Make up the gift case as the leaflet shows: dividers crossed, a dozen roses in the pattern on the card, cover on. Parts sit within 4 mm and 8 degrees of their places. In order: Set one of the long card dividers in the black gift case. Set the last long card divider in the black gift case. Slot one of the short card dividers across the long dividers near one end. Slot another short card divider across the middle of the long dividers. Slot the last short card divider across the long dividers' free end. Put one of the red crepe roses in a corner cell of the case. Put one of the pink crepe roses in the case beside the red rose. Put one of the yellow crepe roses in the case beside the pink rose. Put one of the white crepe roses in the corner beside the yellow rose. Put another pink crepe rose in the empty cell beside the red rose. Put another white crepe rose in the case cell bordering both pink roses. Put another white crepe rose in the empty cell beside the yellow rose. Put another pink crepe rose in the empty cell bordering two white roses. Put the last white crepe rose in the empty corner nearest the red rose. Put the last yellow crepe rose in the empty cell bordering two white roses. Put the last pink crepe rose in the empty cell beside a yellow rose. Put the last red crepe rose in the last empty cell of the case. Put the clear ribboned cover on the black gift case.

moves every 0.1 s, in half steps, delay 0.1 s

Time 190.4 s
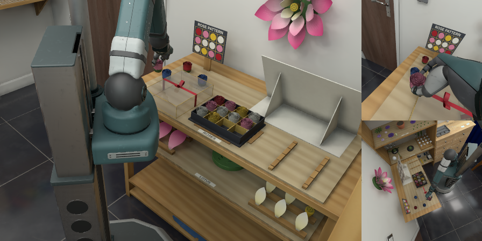C537 R481678594466589529564499577025t515519624i515574625m506544569e475562503

R582506416500520500500
R582510416500522500500
R582510416500522500500
R583508414498524499500
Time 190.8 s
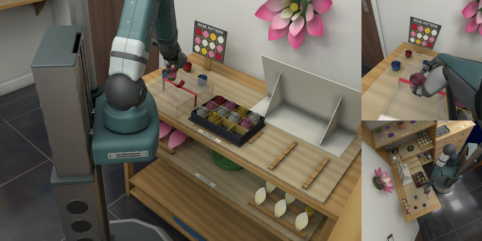C537 R499679575471589535575499566025t515519624i515574625m506544569e481558495

R585508415498524499500
R585508415498526499500
R586510414500528500500
R584510413500528500500
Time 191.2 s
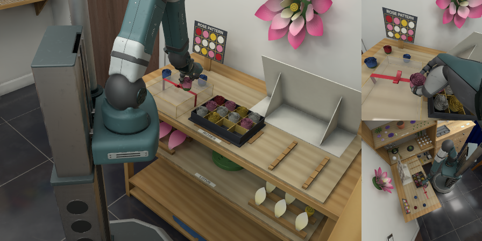C537 R516681558477589540586499551024t515520624i515573625m506544569e487555489

R584508413498528499500
R586508414498530499500
R586508414500530500500
R586510414498530499500
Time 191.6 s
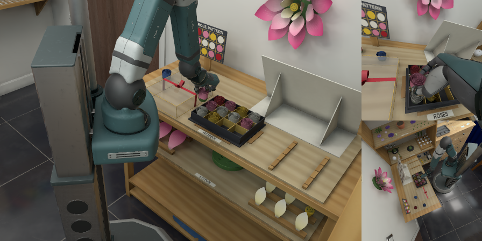C537 R533682541486589543595499532024t515520624i515573625m506544569e493555483

R584510413498530499500
R583512414498530499500
R570524428500526500500
R546542453500516500500
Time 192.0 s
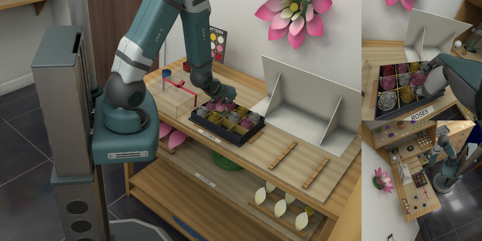C537 R549684524495589545599500512024t515520624i515573625m506544569e501555478

R526558476498508499500
R512570488
R504566493
R502550497
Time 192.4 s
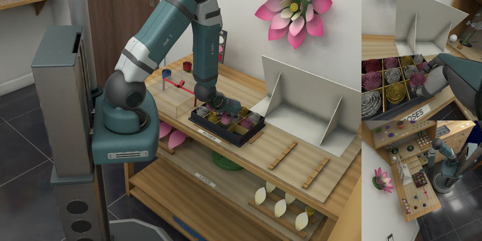C537 R553697520497589545600500506024t515520624i515573625m506544569e512563482

R501530498
hold
hold
hold
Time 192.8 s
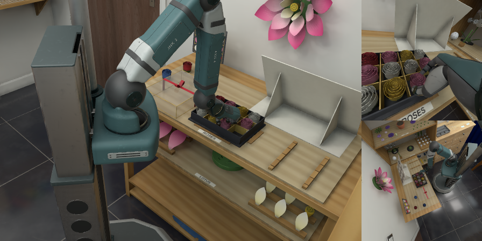C537 R554703519498589545600499506024t515520624i515573625m506544569e518570485

R500500500
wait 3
Rt500502500i500499500
Rt500499500i500501500
Rt500498500i500502500
Rt500495500i500504500
Rt500496500
Ri500503500m500500501
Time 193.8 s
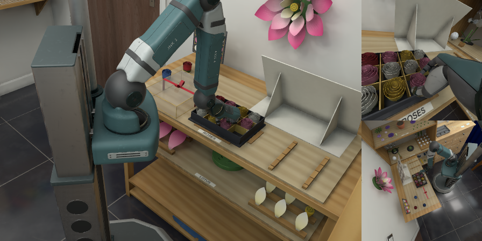C537 R554703520498589545600499506028t515517624i515576625m506544569e518570485

Rm500500503
Rt500499500i500502500m500500504
R500486500m500500504
R500464500
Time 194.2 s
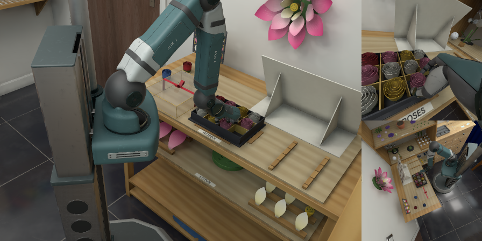C537 R554703520498589545600499506031t515515624i515578625m506544571e518570485

R498450503
R497448510500498500500m500500501
R490460533500490500500
R481474568498482499500
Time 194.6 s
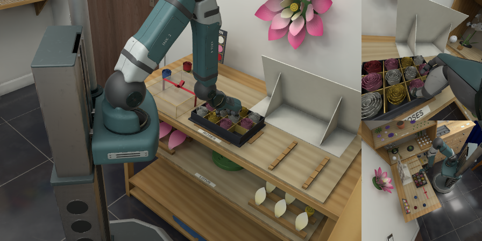C537 R553694520497589545600499507032t515515624i515579625m506544574e511562481

R475488594498474499500
R469496607498472499500
R466500612497472501500
R463502613497472501500
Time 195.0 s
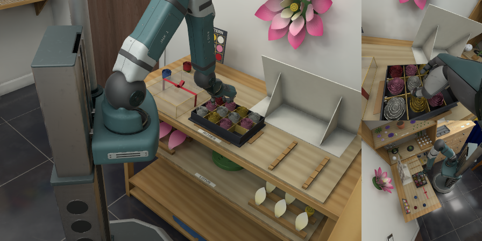C537 R549690537491590543597499523032t515515624i515579625m506544574e505561486

R465502611498474499500
R465500611498476499500
R465500614498476499500
R463500613498478499500
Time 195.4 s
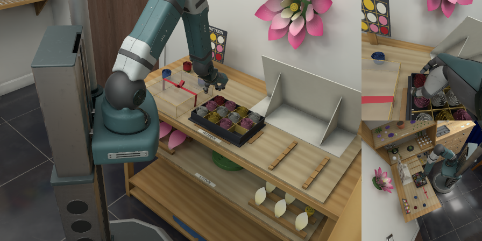C537 R541691563483591537591499542032t515515624i515579625m506544574e502565495

R465502611499478497500
R465502611499480497500
R465500611498480499500
R465500611498482499500
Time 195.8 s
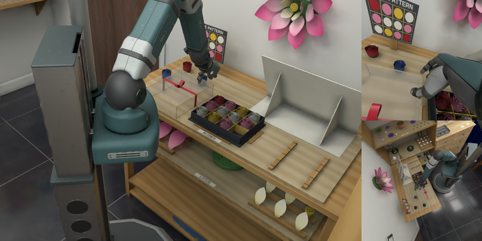C537 R534691586479592533583499556032t515515624i515579625m506544574e499571505

R465500611498482499500
R466500610499484497500
R466500610499484497500
R466502610499486497500
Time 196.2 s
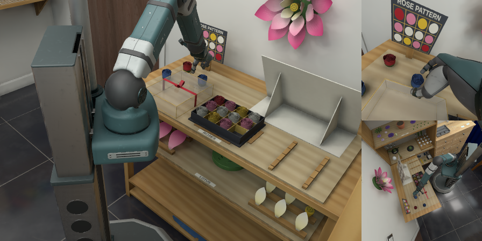C537 R527691609477593528575499566032t515515624i515579625m506544574e495580514

R466502610499486497500
R467500611499486497500
R469504605499488497500
R470510598499490497500
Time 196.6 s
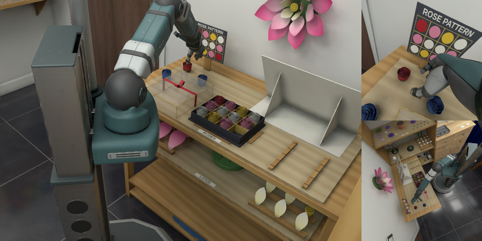C537 R519691632475594524568499574032t515515624i515579625m506544574e492594524

R479516576501492498500
R489524542
R498520515
R499512502
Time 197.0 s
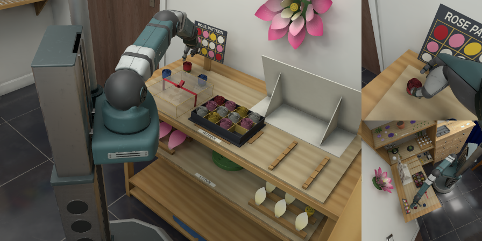C537 R516695645475594522564499577032t515515624i515579625m506544574e490611531

R500502500500500500500
hold
hold
hold
R500516500t500497501i500503501
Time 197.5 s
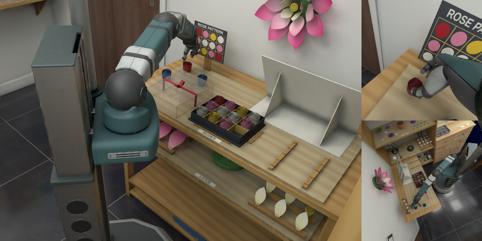C537 R516696645475594522564499577032t515515624i515579625m506544574e490613531

R501532498
R501540498
R500534500
R500522500
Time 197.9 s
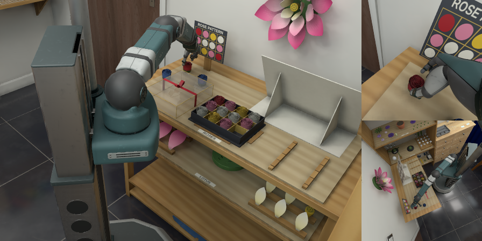C537 R516701645475594522564499577036t515512625i515582626m506544574e491616532

R500508500
hold
hold
hold
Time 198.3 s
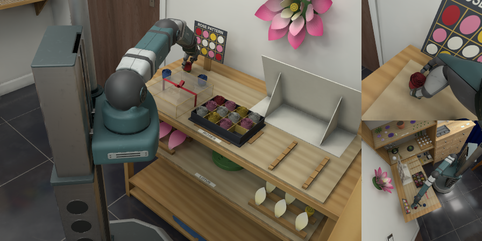C537 R516704645475594522564499577036t515512625i515582626m506544574e491619532

hold
Rt500505500i500496500
hold
Rt500505500i500495500
Rt500504500i500495500
Rt500504500i500494500
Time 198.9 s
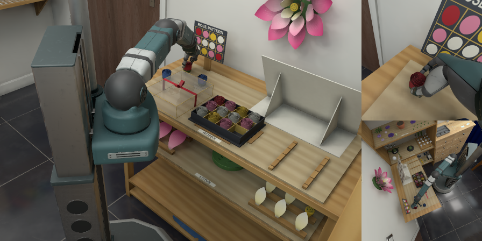C537 R516704645475594522564499577029t515517625i515578626m506544574e491619532

Rt500500499i500497500
Rt500504499i500495499m500500499
Rm500500497
Rt501506499
